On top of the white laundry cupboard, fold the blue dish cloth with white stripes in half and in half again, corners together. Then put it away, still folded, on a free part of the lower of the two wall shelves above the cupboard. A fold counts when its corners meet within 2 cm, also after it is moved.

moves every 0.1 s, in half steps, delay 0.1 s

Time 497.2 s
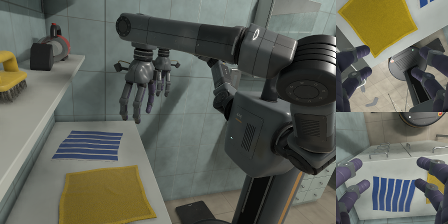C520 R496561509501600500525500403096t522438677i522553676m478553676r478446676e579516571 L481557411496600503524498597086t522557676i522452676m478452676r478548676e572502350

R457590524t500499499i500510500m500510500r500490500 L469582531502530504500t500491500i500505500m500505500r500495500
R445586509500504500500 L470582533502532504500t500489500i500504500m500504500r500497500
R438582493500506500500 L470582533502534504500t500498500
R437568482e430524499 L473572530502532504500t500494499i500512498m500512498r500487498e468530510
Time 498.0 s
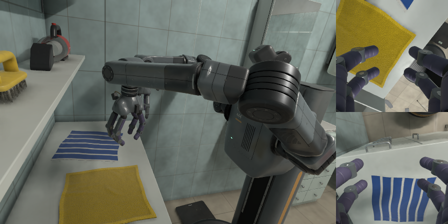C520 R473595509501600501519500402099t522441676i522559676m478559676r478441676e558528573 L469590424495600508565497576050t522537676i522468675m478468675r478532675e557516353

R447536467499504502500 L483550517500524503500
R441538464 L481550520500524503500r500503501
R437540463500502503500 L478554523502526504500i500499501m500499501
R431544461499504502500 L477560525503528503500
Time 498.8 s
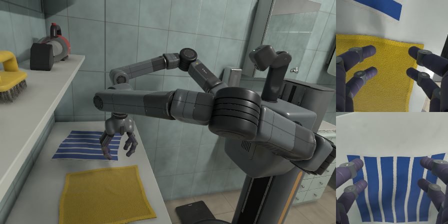C520 R446614494501600501514501401099t522441676i522559676m478559676r478441676e530521551 L460614434496599512590499544056t522537676i522462676m478462676r478538676e545532360

R464522475 L490530512500514503500
L499504502
R504492495
hold
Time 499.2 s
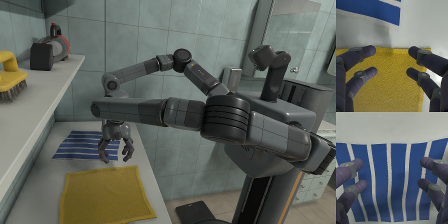C520 R437620489501600500513500401099t522441676i522559676m478559676r478441676e522522543 L457622438496599513595500532056t522537676i522462676m478462676r478538676e541537364

hold
hold
R498500499 L498502499
R498498499 L498500499
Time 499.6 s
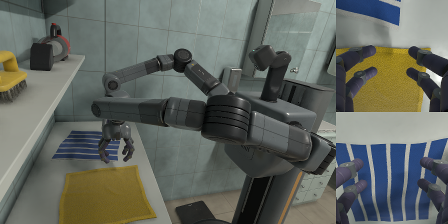C520 R437620488500600500513500401099t522441676i522559676m478559676r478441676e523522543 L457622438496599513595500532056t522537676i522462676m478462676r478538676e542537363

hold
hold
hold
R504536501
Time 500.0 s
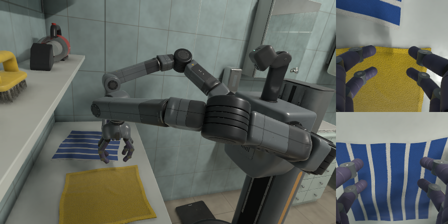C520 R437620488500600500513500401099t522441676i522559676m478559676r478441676e522522543 L457622437496599513595500533056t522537676i522462676m478462676r478538676e541537363

R507570501
R504572501e483524499
R500552500502502501500e487520500
R500538500e490514497
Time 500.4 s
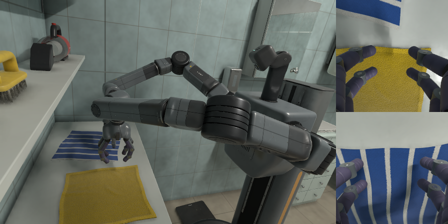C520 R438632488501600500512500401099t522441676i522559676m478559676r478441676e520525543 L457622437496599513595500533056t522537676i522462676m478462676r478538676e541537363

R501528498
R500514500
hold
R502506501i500501500m500501500
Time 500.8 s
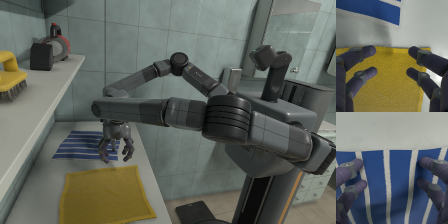C520 R438637488500600500512500401099t522441676i522559676m478559676r478441676e518528542 L457621437495599513595500533056t522537676i522462676m478462676r478538676e541537363

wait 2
Ri500501500m500501500r500499500
L502500501
L502498501
hold
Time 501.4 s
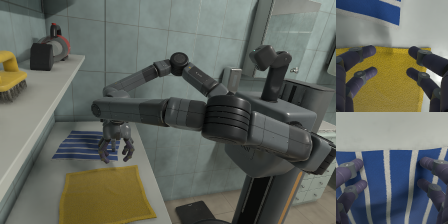C520 R438637488500600500512500401099t522441676i522559676m478559676r478441676e519528542 L457622438496599513595500533056t522537676i522462676m478462676r478538676e541537363

hold
Ri500502500m500502500
hold
R513506503501496498500
R535506505501492498500
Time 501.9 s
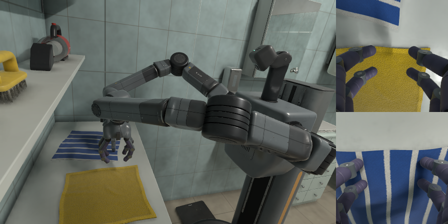C520 R438637488500600500512500401099t522441676i522560676m478559676r478441676e519528542 L457621438495599513595500533056t522537676i522462676m478462676r478538676e542537363

R553506508501490498500
R560504509501490498500r500498500
R559504507501490498500
R556504507501490498500i500499501
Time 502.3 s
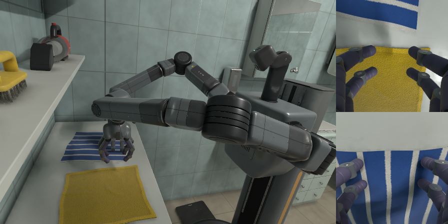C520 R448637490499600500519500402100t522441676i522561676m478560676r478441676e524526548 L457621438496599513595500533056t522537676i522462676m478462676r478538676e542537363

R556504507503490497500
R558504509503488497500r500499500
R559504507501488498500m500501500
R559504507501490498500i500499500m500499500
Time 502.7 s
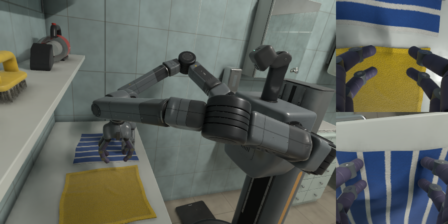C520 R460637491500600500527500404100t522441676i522560676m478560676r478440676e531525555 L457621437496599513595500533056t522537676i522462676m478462676r478538676e542537363

R545504506501492498500i500499500m500499500
R523504504i500499500r500501500
hold
hold
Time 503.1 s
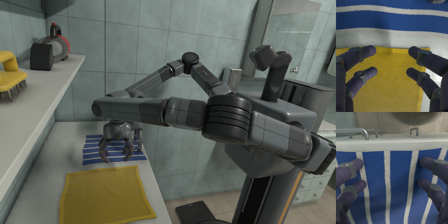C520 R468637492500600500531500405099t522441676i522559676m478560676r478439676e536526560 L457621438496599513595500533056t522537676i522462676m478462676r478538676e542537363

hold
R499464502501496498500t500508500i500492500m500492500r500509500
R495432503503490500500t500511500i500488500m500488500r500513500
R484442507503478500500t500510500i500488500m500488500r500512500
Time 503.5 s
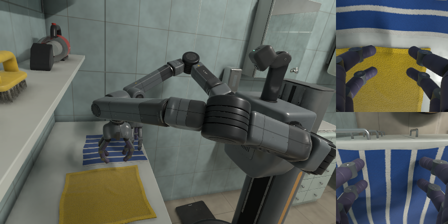C520 R467634492501600500532500405096t522443676i522558676m478558676r478442676e537525560 L457621438496599513595500533056t522537676i522462676m478462676r478538676e542537363

R479470513501468498500t500506500i500488500m500488500r500512500
R474488515501464498500t500510500i500489500m500488500r500512500
R472494515501464498500t500502500i500496500m500496500r500504500
R474496515501464498500t500511498i500485497m500485497r500515497
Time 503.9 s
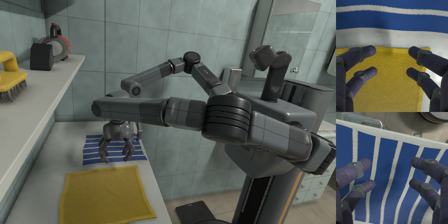C520 R462625495501600501555501416065t522457676i522541676m478541676r478459676e538525561 L457621438496599513595500533056t522537676i522462676m478462676r478538676e542537363

R474494512500464500500t500505500i500497500m500497500r500503500
R474494515500464500500t500510499i500487498m500487498r500513498
R474494515500464500500t500500501i500504501m500504501r500496501
R474496515500464500500t500498501r500496501
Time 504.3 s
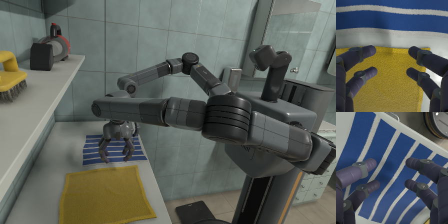C520 R457624498501600502574500432050t522464675i522533675m478533675r478467675e536527560 L457621438495599513595500533056t522537676i522462676m478462676r478538676e542537363

R473496514502464501500
R473494514502464501500
R474494515500464500500
R474494515500464500500
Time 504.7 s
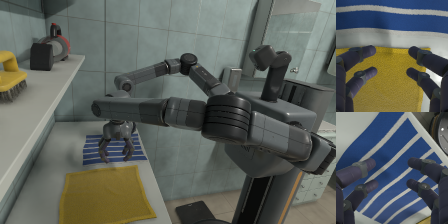C520 R451623501501600502590500455055t522462676i522537676m478537676r478463676e533528559 L457621438495599513595500533056t522537676i522462676m478462676r478538676e542537363

R474494515500464500500
R473494514500464500500
R474496512500464500500
R474494512502464501500
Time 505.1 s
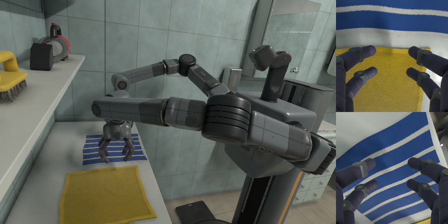C520 R445622505501600502598499482056t522462676i522537676m478537676r478463676e531529558 L457621438495599513595500533056t522537676i522462676m478462676r478538676e542537363

R474494515502464501500
R474494515500464500500e490510497
R474496515500464500500e490512497
R474496515500464500500e489508494
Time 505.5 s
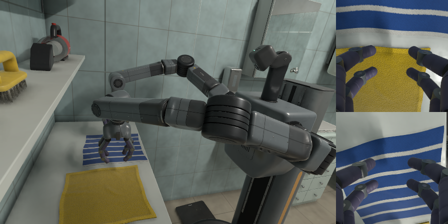C520 R439621508501600503599499514056t522462676i522537676m478537676r478463676e529531557 L457621438495599513595500533056t522537676i522462676m478462676r478538676e542537363

R477494512500466500500e489504494
R486496507502480501500e494500495
R496498502e498500499
hold
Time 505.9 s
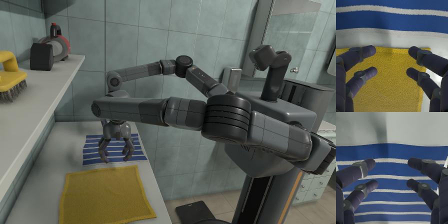C520 R435620510500600503594499533056t522462676i522537676m478537676r478463676e527532556 L457621438496599513595500533056t522537676i522462676m478462676r478538676e542537363

hold
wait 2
R502500501
R504498501
hold
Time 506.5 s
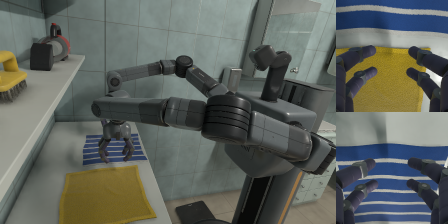C520 R434620510500600503595499533056t522462676i522537676m478537676r478463676e527532556 L457621438496599513595500533056t522537676i522462676m478462676r478538676e542537363

hold
hold
R497520500498500499500 L491516536494500498500
R497538500 L482532576488502495500
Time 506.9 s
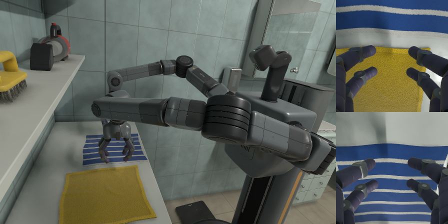C520 R435620511500600503595499532056t522462676i522537676m478537676r478463676e528532556 L457621438496599513595500533056t522537676i522462676m478462676r478538676e542537363

R496546505496502499500 L476542595484502494500
R498546506 L477540587484502497500
R499542502497500500500 L486536564490502500500
R503536497497500500500 L493534536494500501500e495544556
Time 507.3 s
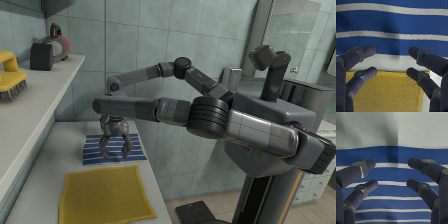C520 R434629511501600501595499532056t522462676i522537676m478537676r478463676e526534556 L452629455500600503595499531056t522537676i522462676m478462676r478538676e535547388

R502532494 L497534513e495536525
R501530498 L499532504
R500518500 L500518500
hold
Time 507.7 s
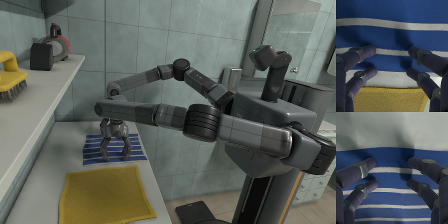C520 R434637511501600500595500532056t522463676i522537676m478537676r478463676e524537555 L451637459500600500595500531055t522537676i522463676m478462676r478538676e535555395

hold
hold
Rt500505500i500496501m500496501r500504501 Lt500495500i500505500m500505500r500495500
hold
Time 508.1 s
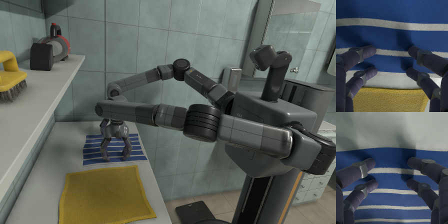C520 R434637511500600500595500532055t522462676i522537675m478537675r478463676e524537555 L452637460500600500595500531055t522537676i522463676m478462676r478538676e535554395

Rt500505500i500496500m500495500r500505500 Lt500495500i500505500m500505500
Rt500505500i500495500m500495500r500506500 Lt500495500i500506500m500505500r500495500
R499506502t500505500i500495500m500495500r500506500 Lt500495500m500505500
Rt500505500i500495500m500495500r500505500 Lt500495500i500505500m500505500r500495500
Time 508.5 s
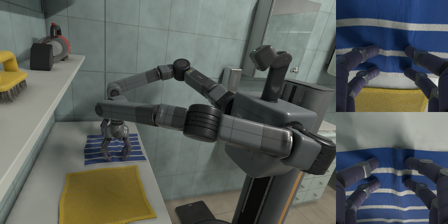C520 R434636511500600500595500532046t522468676i522533676m478533676r478467676e524537555 L452637459500600500595500531044t522531676i522468676m478467676r478533676e535554395

Rt500505500i500495500m500495500r500505500 Lt500495500i500505500m500505500r500496500
Rt500505500i500495500m500495500r500505500 Lt500495500i500505500m500505500r500496500
Rt500505500i500495500m500495500r500505500 Lt500495500i500505500m500505500r500496500
Rt500505500i500495500m500495500r500505500 Lt500495500i500505500m500504500r500496500
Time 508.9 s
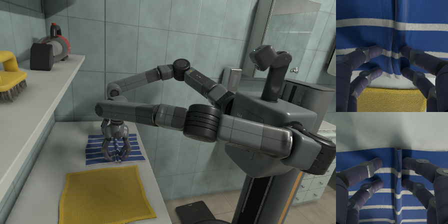C520 R434637511500600500595500532033t522475676i522527676m478527676r478473676e524537555 L452637459499600500595500531031t522524676i522474676m478473676r478529675e535554395

Rt500505500i500496500m500495500r500505500 Lt500495500i500505500m500504500r500496500
Rt500505500i500496500m500495500r500505500 L499508502t500495500i500505500m500504500r500496500
Rt500505500i500496500m500495500r500505500 Lt500496500i500505500m500504500
Rt500505500i500496500m500495500r500505500 L500506500t500496500i500505500m500504501r500497501
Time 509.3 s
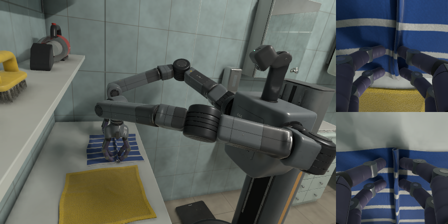C520 R434637511500600500595500532020t522482676i522522676m478521676r478480676e524537555 L451637460499600500595500531018t522517676i522480676m478478675r478524675e535554395

Rt500505500i500496500m500495500r500505500 Lt500496500i500505500m500504501r500497501
R500508500t500505500i500496500m500495500r500505500 L500508500t500496500i500505500m500504500r500496500
Rt500504500i500496500m500495500r500505500 Lt500496500i500505500m500505500r500496500
R502506501t500504500i500496500m500496500r500505500 Lt500496500i500505500m500505500r500496500
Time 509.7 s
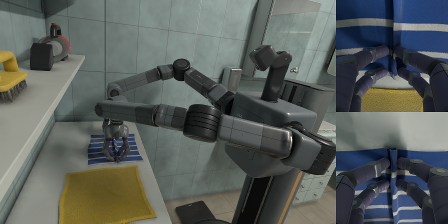C520 R434637510500600500595500532009t522488676i522517675m478515676r478486676e524537555 L451637460500600500595500531007t522512676i522486676m478483676r478520675e535555395

Rt500504500i500496500m500496500r500505500 Lt500496500i500505500r500496500
Rt500504500i500496500m500495500r500505500 L500506500t500496500i500505500m500504500
Rt500505500i500495500r500506500 Lt500496500i500505500m500504500r500497500
Rt500506500i500494500m500499500r500502500 L500508500t500495500i500502500r500496501
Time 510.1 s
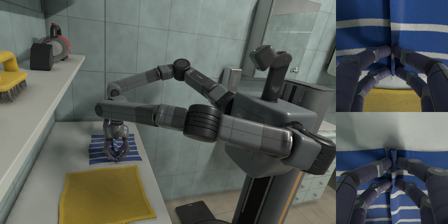C520 R434636510500600499595500532005t522491676i522515676m478513677r478488677e524537556 L451637460499600501595500531000t522509676i522489676m478488676r478516675e535554395

R500508503t500504499i500497499m500499499 Lt500499500i500501500m500504501
R500506503t500510495i500486494m500483493r500518492 L500508500498500499500t500500499i500501499m500504500r500496500
Rt500519490i500472486m500470485r500531484 Lm500505500r500495500
R499506502t500525485i500463478m500461478r500539476 Lm500506500r500494500
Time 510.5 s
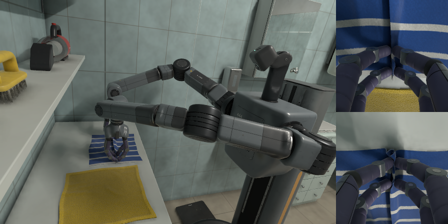C520 R434636510500600499595500532000t522494676i522513676m478510675r478491676e524537556 L451636460500600500595500532001t522509676i522489676m478492676r478513676e535554395

Rm500464479r500537477 Lm500501500r500499500
R499506502i500463479r500537478 Lt500490496i500515494m500514493r500486493
Lt500481490i500527486m500527484r500473485
Lt500474486i500536479m500536478r500464479
